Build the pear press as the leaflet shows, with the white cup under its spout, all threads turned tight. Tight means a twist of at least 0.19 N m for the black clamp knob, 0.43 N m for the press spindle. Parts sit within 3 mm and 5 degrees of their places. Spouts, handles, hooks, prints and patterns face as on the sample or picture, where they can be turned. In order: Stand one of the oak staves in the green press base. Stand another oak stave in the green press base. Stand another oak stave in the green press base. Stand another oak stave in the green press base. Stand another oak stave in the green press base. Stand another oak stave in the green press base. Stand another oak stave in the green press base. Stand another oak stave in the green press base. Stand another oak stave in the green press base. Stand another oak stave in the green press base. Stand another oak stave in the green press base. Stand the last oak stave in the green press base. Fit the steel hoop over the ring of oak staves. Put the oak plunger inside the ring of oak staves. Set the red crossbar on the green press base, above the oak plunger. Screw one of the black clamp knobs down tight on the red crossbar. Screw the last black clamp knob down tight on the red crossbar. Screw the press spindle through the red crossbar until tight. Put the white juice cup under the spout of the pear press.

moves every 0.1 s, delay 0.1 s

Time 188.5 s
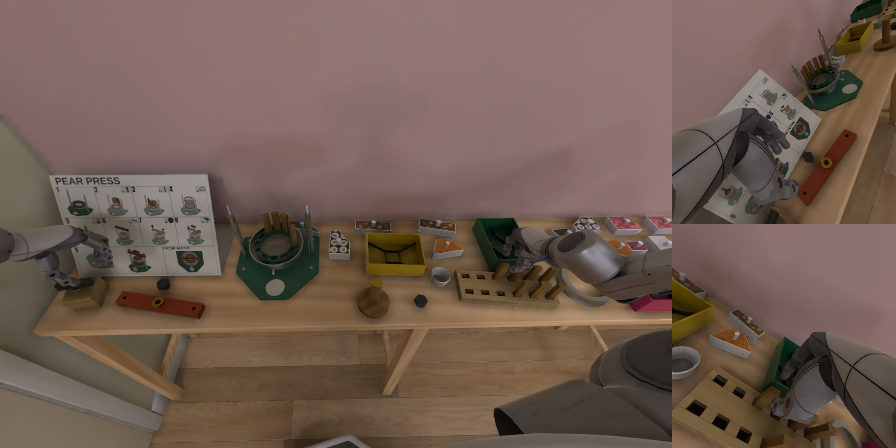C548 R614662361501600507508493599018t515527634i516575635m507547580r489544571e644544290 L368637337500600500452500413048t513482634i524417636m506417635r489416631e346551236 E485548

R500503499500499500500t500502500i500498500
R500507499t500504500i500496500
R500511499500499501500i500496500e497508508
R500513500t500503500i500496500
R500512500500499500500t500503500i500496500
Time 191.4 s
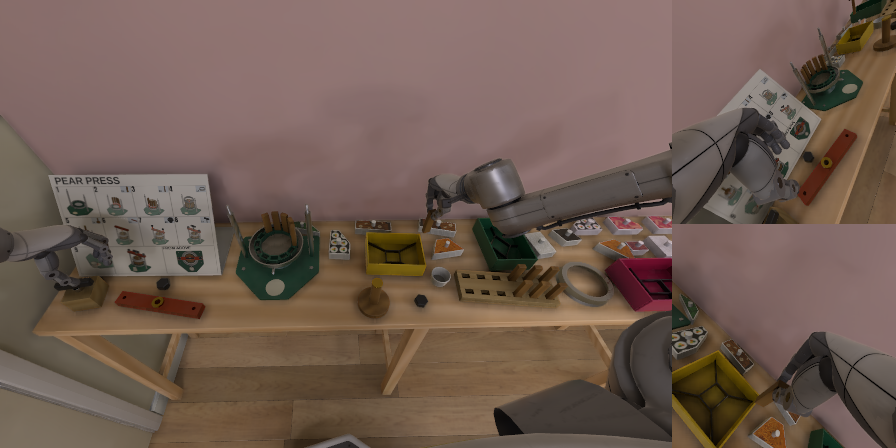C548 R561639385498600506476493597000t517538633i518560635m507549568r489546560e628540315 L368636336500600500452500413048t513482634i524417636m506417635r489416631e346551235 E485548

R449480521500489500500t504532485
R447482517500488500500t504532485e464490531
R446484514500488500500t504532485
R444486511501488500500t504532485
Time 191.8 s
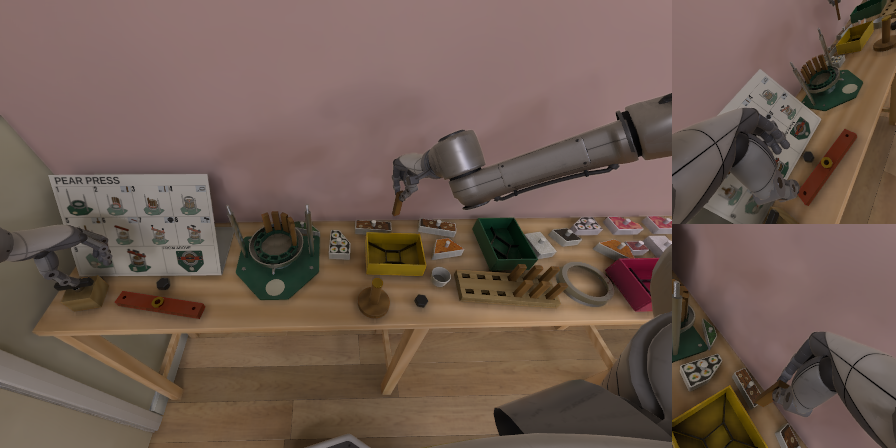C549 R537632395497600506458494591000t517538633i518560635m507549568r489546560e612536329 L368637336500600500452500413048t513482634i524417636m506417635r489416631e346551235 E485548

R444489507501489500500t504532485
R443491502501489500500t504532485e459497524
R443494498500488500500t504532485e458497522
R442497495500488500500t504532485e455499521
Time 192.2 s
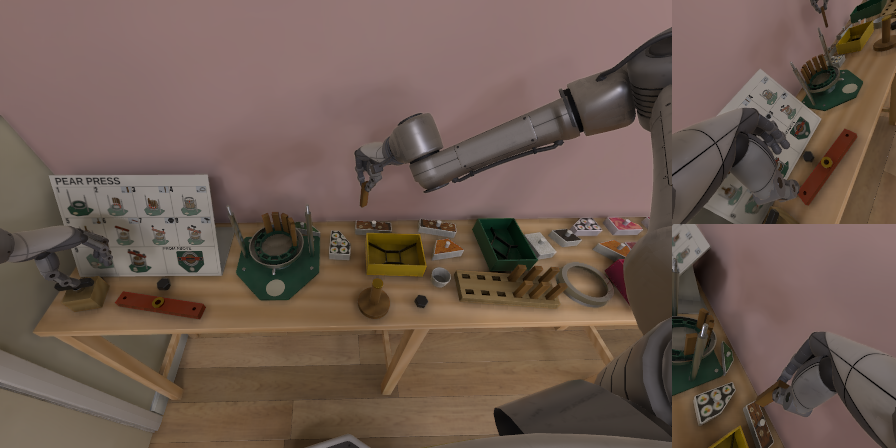C549 R514628397497600506444493583000t517538633i518560635m507549568r489546560e597535338 L368637336500600500452500413048t513482634i524417636m506417635r489416631e346551235 E485548

R442498493500489501500t504532485e454500519
R443498493501489501500t504532485
R443499492501489501500t504532485
R443499491500490500500t504532485
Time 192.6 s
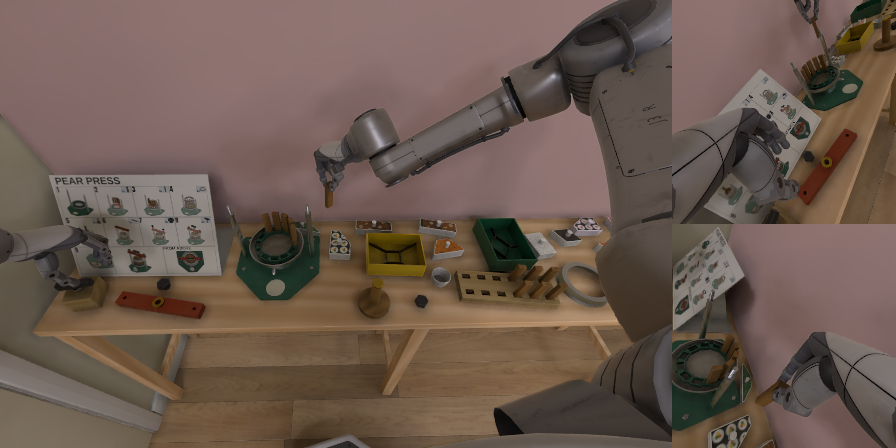C549 R493627395496600505433494574000t517538633i518560635m507549568r489546560e583534344 L368637336500600500452500413048t513482634i524417636m506417635r489416631e347551235 E485548

R443498491500490500500t504532485
R443498492500490500500t504532485e447499507
R444499492501491501500t504532485e445499504
R446502492501492501500t504532485e445503502
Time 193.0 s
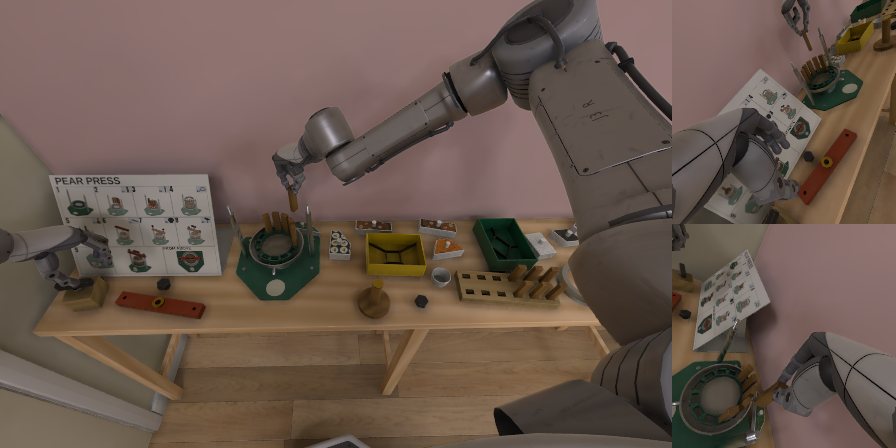C549 R469627392496600504423494563000t517538633i518559635m507549568r489546560e564534348 L368637336500600500452500413048t513482634i524417636m506417635r489416631e347550235 E485548

R450506492501493501500t504532485e449509500
R463519494500494500500t504532485e458521500
R477533496500494500500t504532485e473533500
R491542498500495501500t504532485e486541501
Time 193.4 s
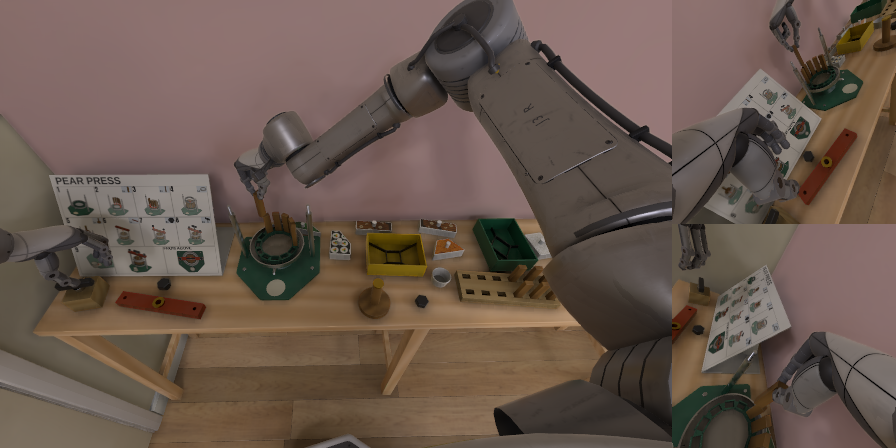C548 R449631390495600504416494555000t517538633i518559635m507549568r489546560e544536348 L369637336500600500452500412048t513482634i524417636m506417635r489416631e347550235 E485548

R499542499501496501500t504532485
R503532500t504532485
R503520499t504532485
R502509499t504532485
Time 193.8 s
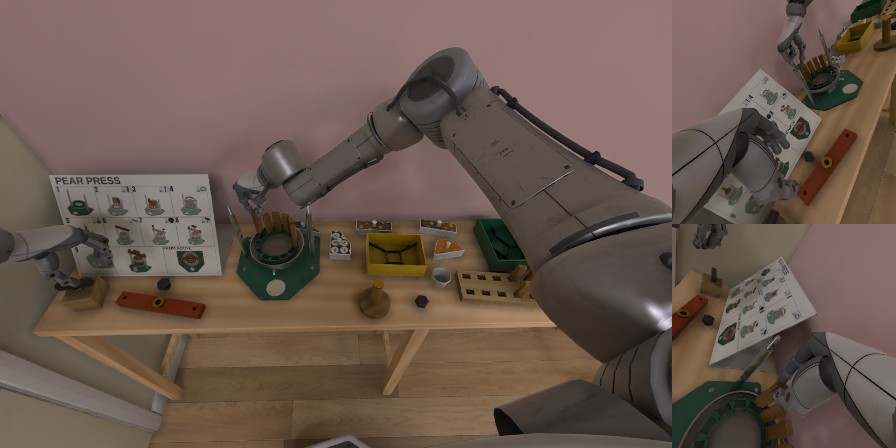C549 R445648390495600504413494549000t517538633i518559635m507549568r489546560e540552348 L369637336500600500452500413048t513482634i524417636m506417635r489416631e347550234 E485548

R502504498500500501500t504532485
Rt504532485
Rt504532485
Rt504532485
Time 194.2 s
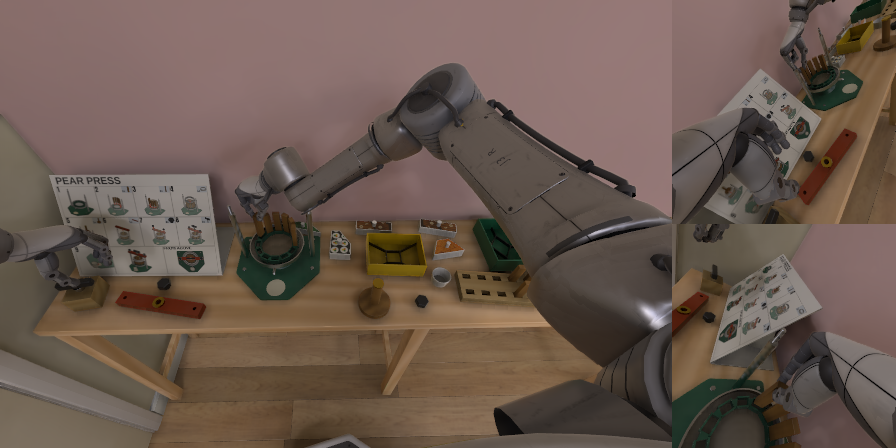C549 R446650390494600504413493549000t517538633i518559635m507549568r489546560e541554348 L369637336500600500452500413048t513482634i524417636m506417635r489416631e347550235 E485548

Rt504532485
Rt504532485
Rt504532485
R503499498t504532485
Rt504532485
Rt504532485
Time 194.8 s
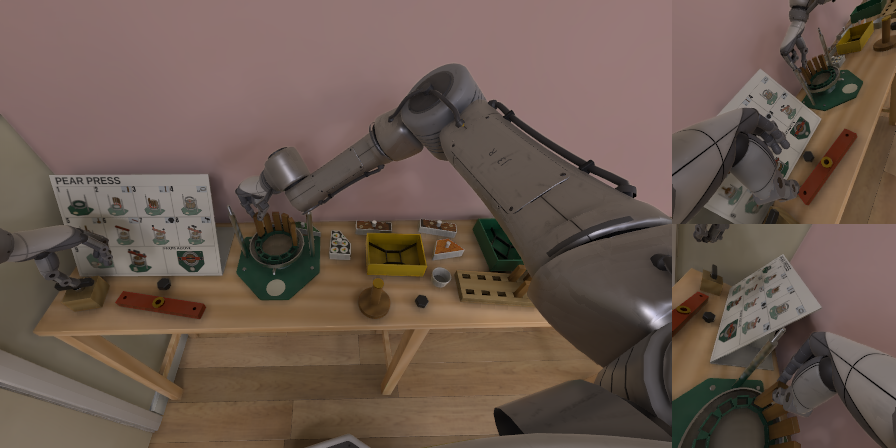C549 R446650389494600504413493549000t517538633i518559635m507549568r489546560e542554348 L369637336500600500452500413048t513482634i524417636m506417635r489416631e347550235 E485548

Rt504532485
Rt504532485
Rt504532485
Rt504532485
Rt504532485
Rt504532485
Rt504532485
Rt504532485
Rt504532485
Rt504532485
R502500499500501499500t504532485
R501502498500504499500t505532485
R500503498500506499500t505532485
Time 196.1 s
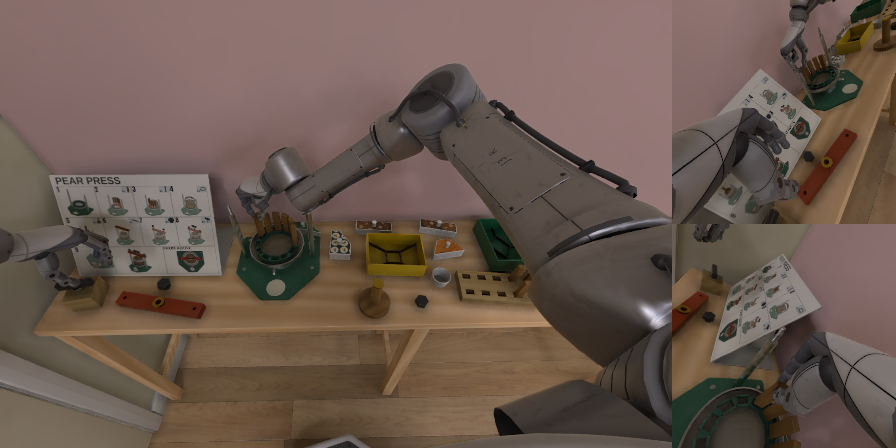C549 R446650389495600504414494550000t517538633i518559635m507549568r489546560e541554348 L369637336500600500452500413048t513482634i524417636m506417635r489416631e347550235 E485548

R500505498t505532485
R501505499t505532485
R502505499t505532485
R502505499t505532485
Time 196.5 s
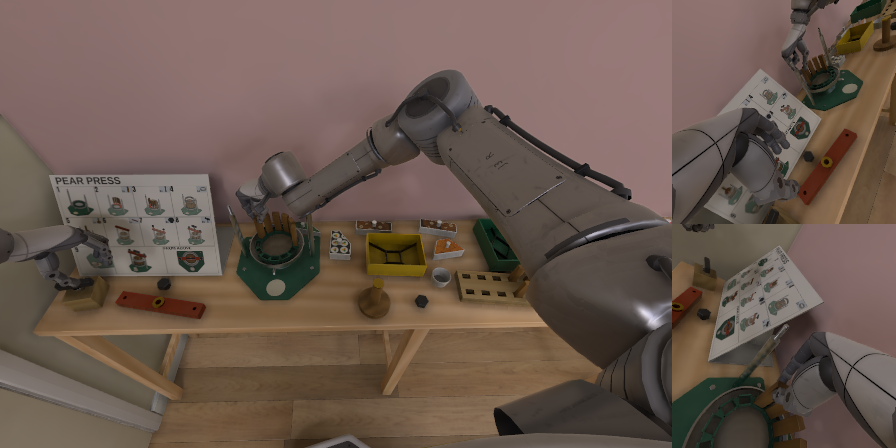C548 R446652389496600504416494554000t517538633i518560635m507549568r489546560e541557348 L369637336500600500452500413048t513482634i524417636m506417635r489416631e347550235 E485548

R502507499t505532485i506470484
R502499500t505532485
Rt505532485
Rt504532485
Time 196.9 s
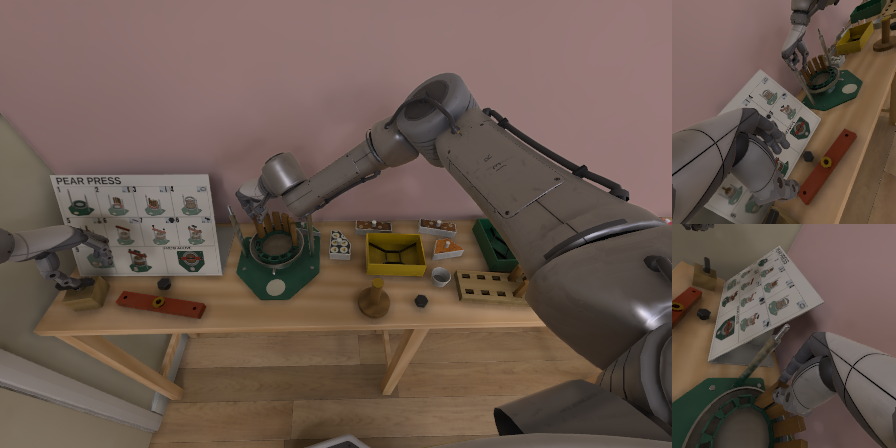C548 R445652390496600504416494554000t517538633i518560635m507549568r489546560e540557349 L368637337500600500452500413048t513482634i524417636m506417635r489416631e347551236 E485548

Rt504532485
Rt504532485
Rt504532485
Rt504532485
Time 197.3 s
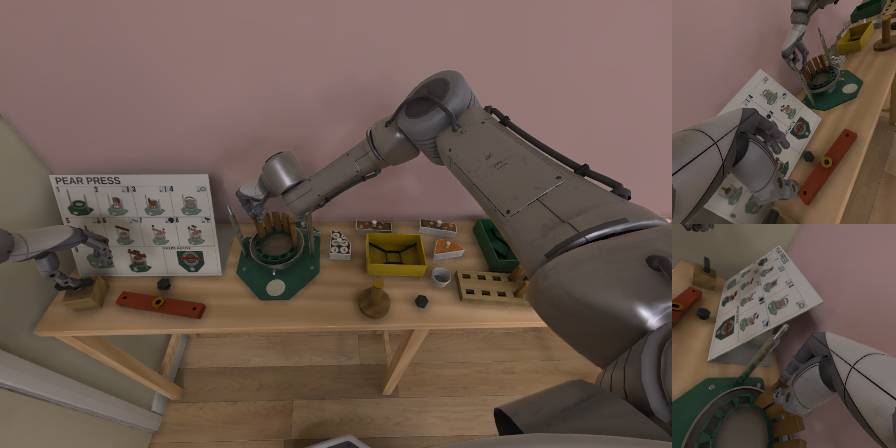C548 R446652389496600504416495554000t517539633i518560635m507549568r489546560e541556348 L369637336500600500452500413048t513482634i524417636m506417635r489416631e347550235 E485548

R502497499t504532485
R502495499t504532485
Rt504532485
R501497498t504532485
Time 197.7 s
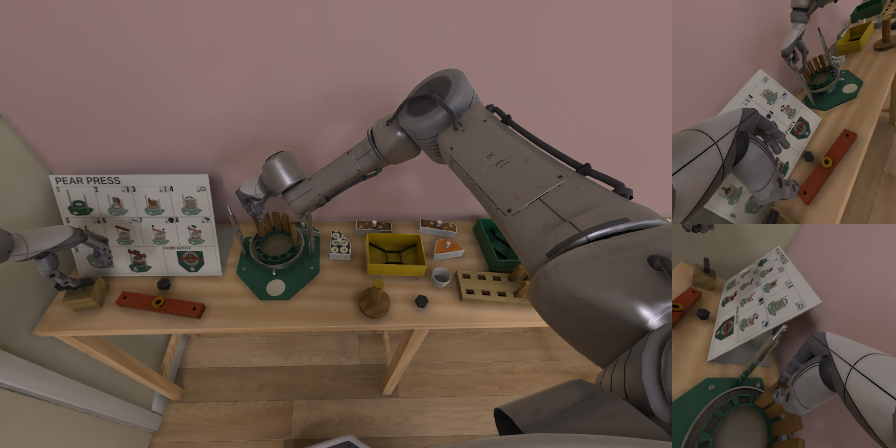C549 R446651389496600504416494554000t517538633i518560635m507549568r489546560e541556348 L369637336500600500452500413048t513482634i524417636m506417635r489416631e347550235 E485548

Rt504532485
Rt504532485
Rt504532485
Rt504532485
Rt504532485
R502499499501499501500t504532485
R502500498t504532485
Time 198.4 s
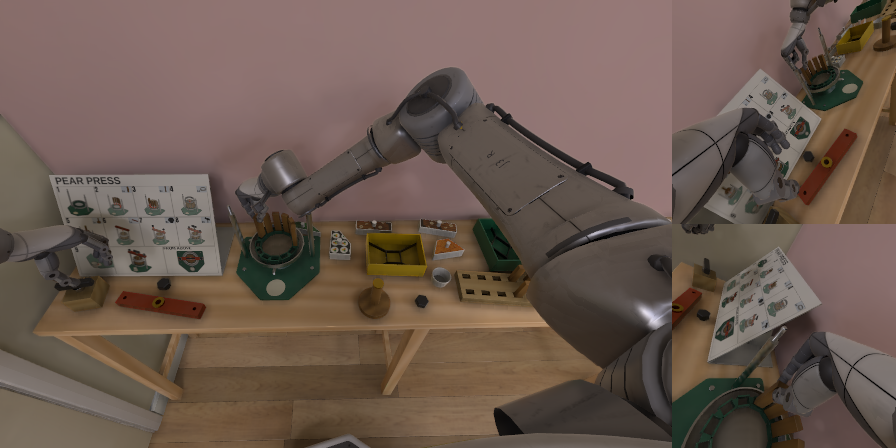C549 R446651389496600504416494554000t517538633i518560635m507549568r489546560e541556348 L369637336500600500452500413048t513482634i524417636m506417635r489416631e347550235 E485548

R502503498t504532485
R501504498t504532485
R501505499t504532485
R501504499t504532485
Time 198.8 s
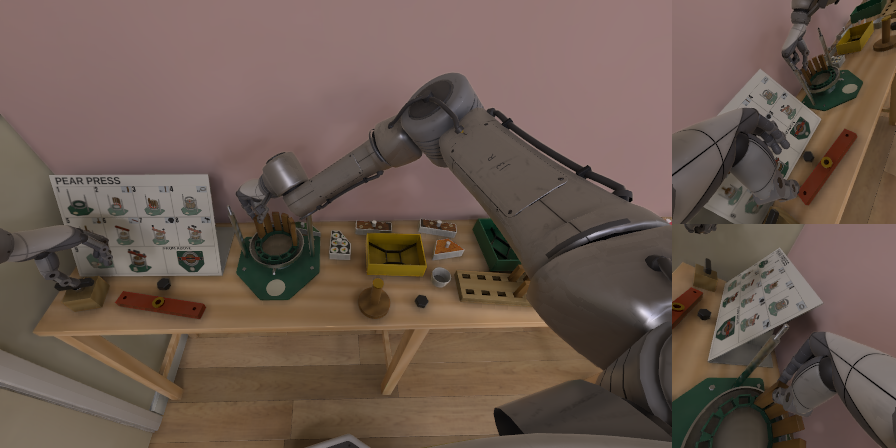C549 R446652389495600505416493553000t517538633i518560635m507549568r489546560e542558348 L369637336500600500452500413048t513482634i524417636m506417635r489416631e347550235 E485548

R502505499t504532485
R502504499t504532485
R502504499t504532485
R501503499t504532485
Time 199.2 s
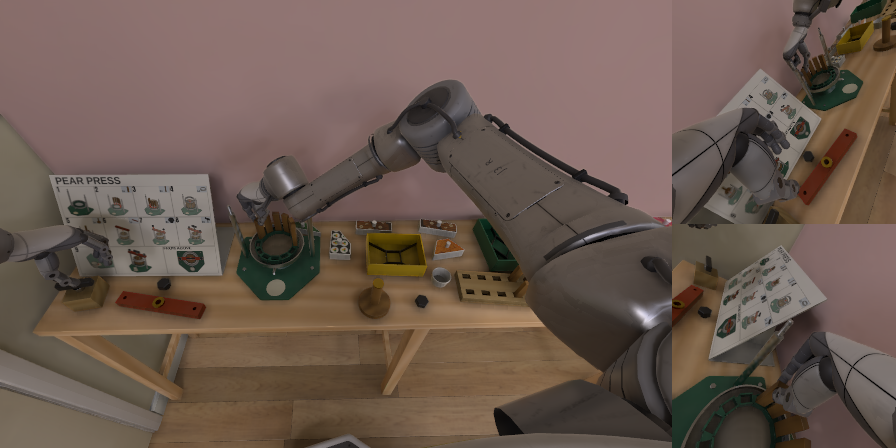C549 R446654389495600505416493553000t517538633i518560635m507549568r489546560e542560348 L369637336500600500452500413048t513482634i524417636m506417635r489416631e347550235 E485548

R501502499t504532485
Rt504532485
Rt504532485
Rt504532485
Rt502523490i504478490
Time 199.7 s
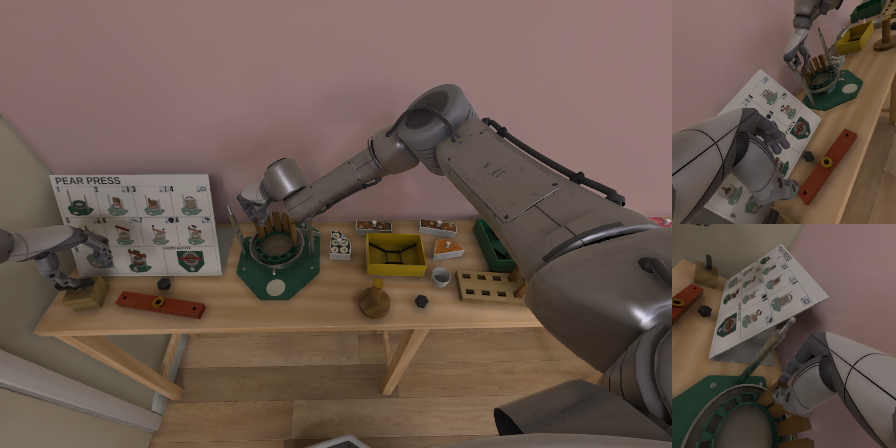C549 R445655389495600505416493553000t517538633i518560635m507549568r489546560e541561348 L369637336500600500452500413048t513482634i524417636m506417635r489416631e347550235 E485548

Rt501507498i501493498
R502499498t500499500i499500500
Ri499501500
R502499499
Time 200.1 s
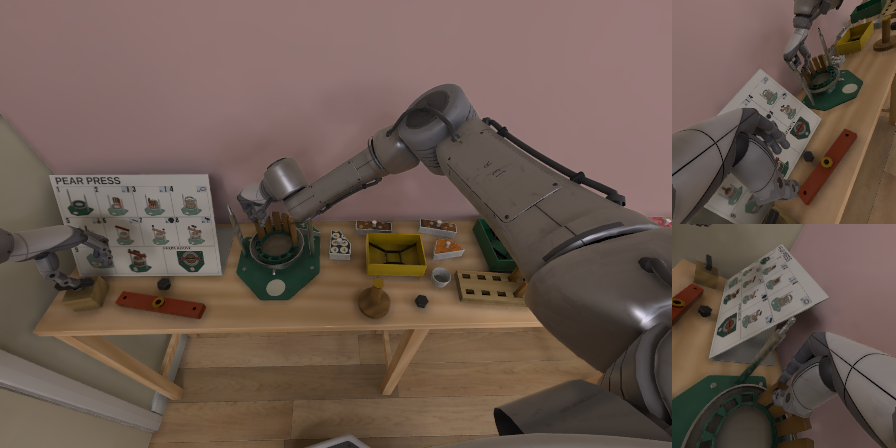C549 R446655389495600505416493553003t516536634i517561635m507549568r489546560e542561348 L369637336500600500452500413048t513482634i524417636m506417635r489416631e347550235 E485548

Rt500500499i500501499
R501497499t500497499i500503499
R501492499t499493500i499508500m500500502r500499504
R502483499t498490501i499512501m500500505r500499506
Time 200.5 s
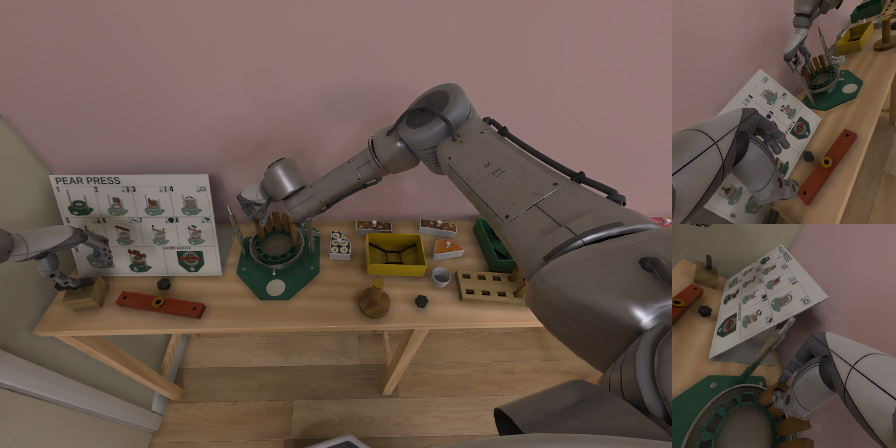C549 R446654389495600505416493554008t516533633i517565635m507549568r489546561e542560348 L369637336500600500452500413048t513482634i524417636m506417635r489416631e347550235 E485548

R502469498501501500500t499493501m500497507r500499506
R503456498501503499500m500499507r500499506
R508448498501504498500m499501504r500499505e500449500
R516448497501505498500m499501504r500499504e505448499
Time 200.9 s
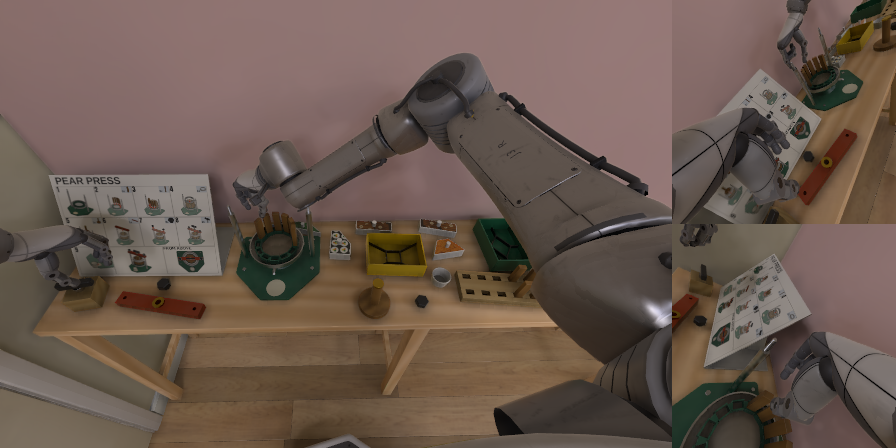C549 R447638389496600506418493556019t515526634i516575636m507547576r489544569e544546348 L369637336500600500452500413048t513482634i524417636m506417635r489416631e347550235 E485548

R531457496501506498500
R544469495501507497500t500501500m500499503
R555484494501507497500
R559494493501508497500e542487496
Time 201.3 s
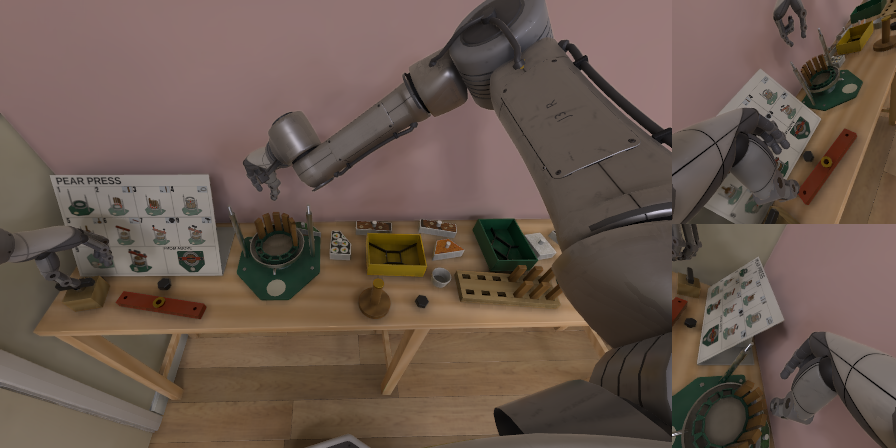C548 R459626388499600508422494563018t515526634i516575636m506547579r489544571e553534348 L369637336500600500452500413048t513482634i524417636m506417635r489416631e347551235 E485548

R560500493501508496500e541492495
R559501493501509496500e541493493
R559501493501509496500e539495492
R560501493501510496500e539495490
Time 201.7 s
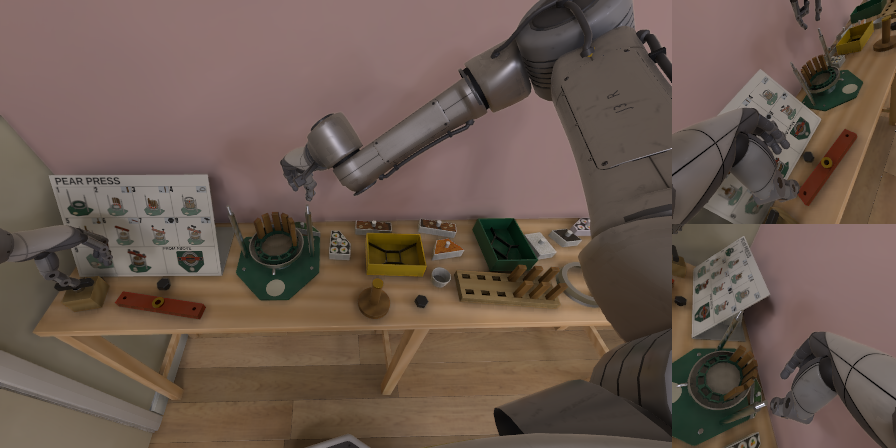C549 R486625385505599511431496572018t515527634i516575636m507546580r489544571e576530345 L368637336500600500452500413048t513482634i524417636m506417635r489416631e347551235 E485548

R560500493502510496500e538496488
R560501493502510495500e536498487
R560502493502510495500e536496485
R559502493502510496500e534497484
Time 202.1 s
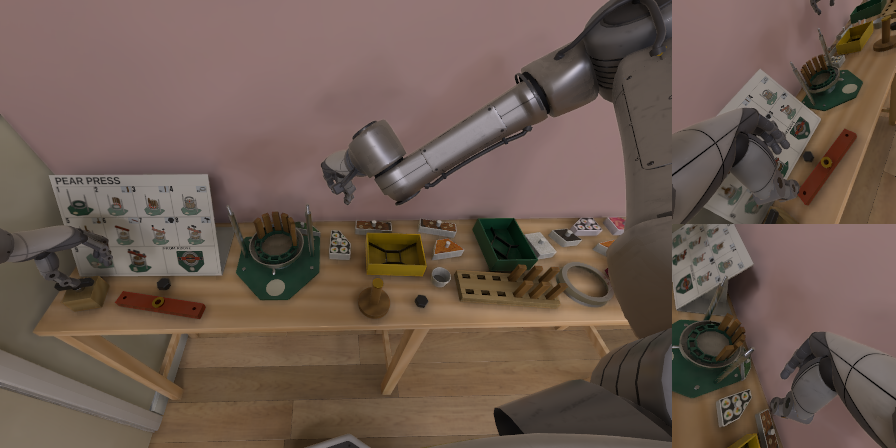C549 R506625383511599512440497580018t515527634i516575636m507546580r489544571e589529341 L368637336500600500452500413048t513482634i524417636m506417635r489416631e347551235 E485548

R559504492502510496500
R559506490501511495500
R558509488501511495500
R556510486502511496500
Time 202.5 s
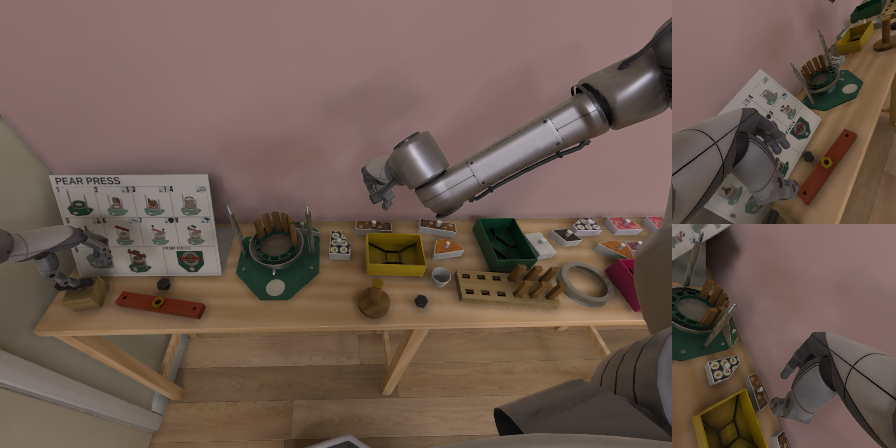C548 R533627379519597513454497589018t515527634i516575636m507546580r489544571e607529331 L368637336500600500452500413048t513482634i524417636m506417635r489416631e346551235 E485548

R555513484502510496500e534515478
R555515483502510496500e530515478
R553517482502510496500e525512480
R552518481502511496500e523512480
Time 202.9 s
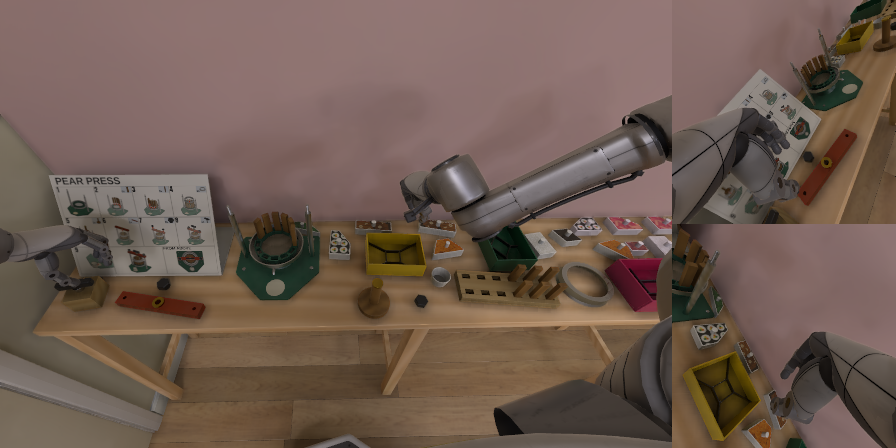C548 R555633373526596513467496594018t515527634i516575636m507546580r489544571e621534322 L368637336500600500452500413048t513482634i524417636m506417635r489416631e346551235 E485548

R551519480502510496500e525515477
R551520480502510496500
R551519480502509496500
R552519480502509496500
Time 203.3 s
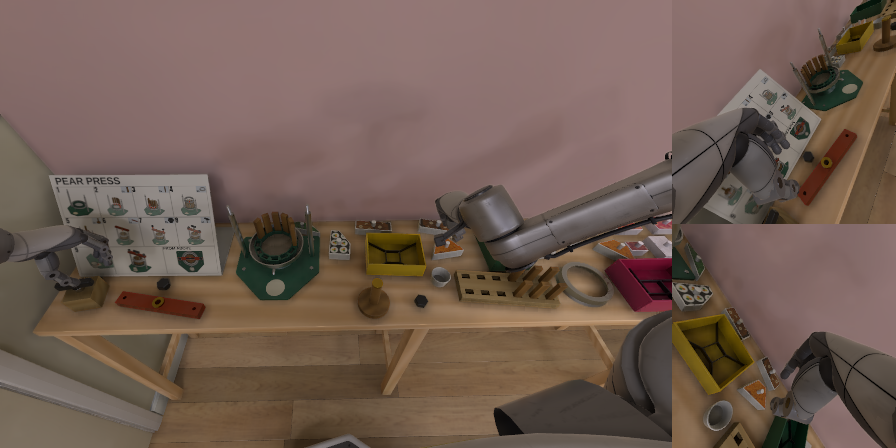C548 R576641365533594511481495598018t515527634i516575636m507546580r489544571e630539312 L368637336500600500452500413048t513482634i524417636m506417635r489416631e346551235 E485548

R551519480502509497500
R551519480502509497500
R551519480502508497500
R551519480501507497500
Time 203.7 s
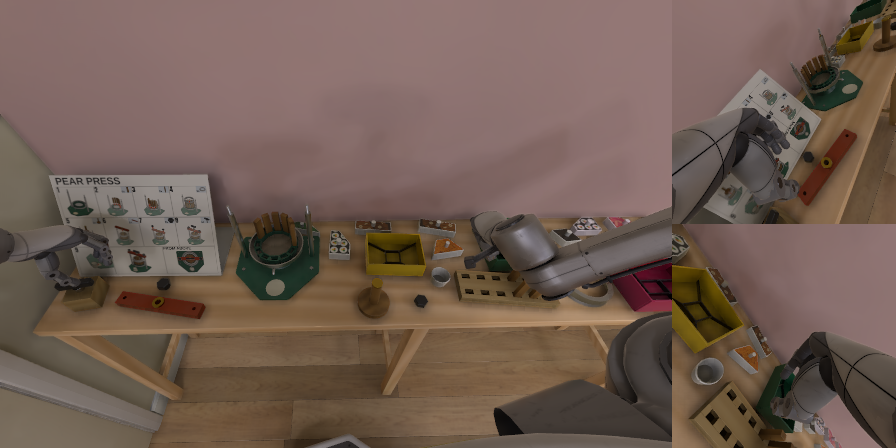C548 R594648358537592510491493599018t515527634i516575636m507546580r489544571e636540304 L368637337500600500452500413048t513482634i524417636m506417635r489416631e346551235 E485548

R551519480501507497500
R550519481501506497500
R545518482501505498500
R537516485501504499500
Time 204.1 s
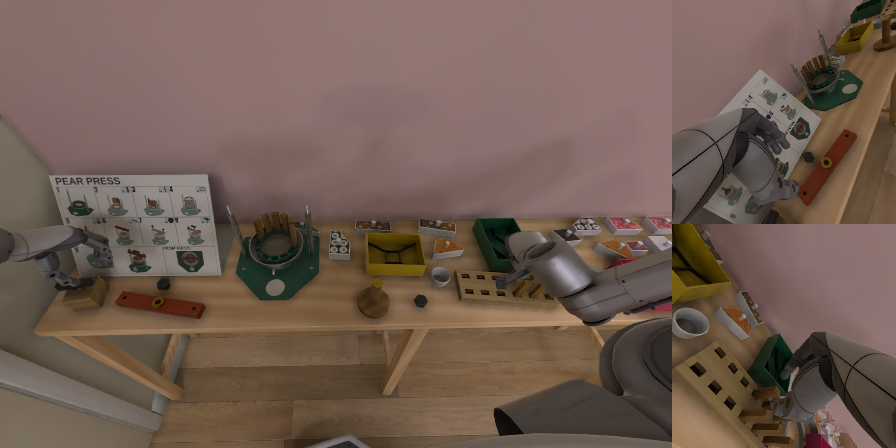C548 R617657350542591508501491600018t515527634i516575636m507546580r489544571e641541295 L368637337500600500452500413048t513482634i524417636m506417635r489416631e346551236 E485548

R523514490501503499500e503508496
R511511495e501509500
R503507498e501508500
R500503499e499506502
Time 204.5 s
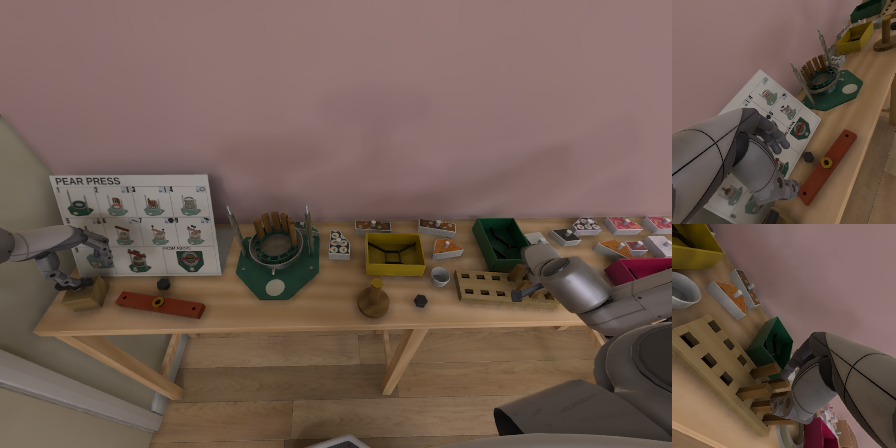C548 R624661348543590507503491599018t515527634i516575636m507546580r489544571e642543294 L368637337500600500452500413048t513482634i524417636m506417635r489416631e346551236 E485548

hold
hold
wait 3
R499499499
R499499500
